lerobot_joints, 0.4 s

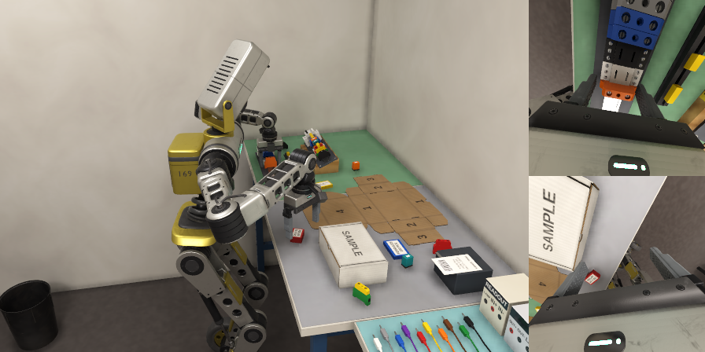R joints 105 79 -88 130 -77 101 -86, 310 -301 176, 0 0 -100, -67 -74 0, 110. L joints 93 121 -106 130 79 -81 -69, 196 461 33, 0 2 -100, 98 18 0, 69. Torso joints 399. Base. Camera 261 -1443 896, -4 90 -44, 100 3 -4
{"right_j1.pos": 105.2, "right_j2.pos": 79.5, "right_j3.pos": -87.7, "right_j4.pos": 130.1, "right_j5.pos": -76.6, "right_j6.pos": 101.2, "right_j7.pos": -85.7, "right_grip.pos": 100, "left_j1.pos": 93.2, "left_j2.pos": 121.1, "left_j3.pos": -105.8, "left_j4.pos": 130.2, "left_j5.pos": 79.1, "left_j6.pos": -81.3, "left_j7.pos": -69.5, "left_grip.pos": 62, "t1.pos": 399.3, "forward.pos": 0.0, "left.pos": 0.0, "turn_left.pos": 0.0}

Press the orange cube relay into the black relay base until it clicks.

{"right_j1.pos": 105.3, "right_j2.pos": 79.4, "right_j3.pos": -87.6, "right_j4.pos": 130.0, "right_j5.pos": -76.5, "right_j6.pos": 101.4, "right_j7.pos": -85.6, "right_grip.pos": 100, "left_j1.pos": 96.1, "left_j2.pos": 121.4, "left_j3.pos": -89.2, "left_j4.pos": 131.3, "left_j5.pos": 90.5, "left_j6.pos": -96.8, "left_j7.pos": -69.9, "left_grip.pos": 62, "t1.pos": 398.2, "forward.pos": 0.1, "left.pos": 0.0, "turn_left.pos": 0.0}
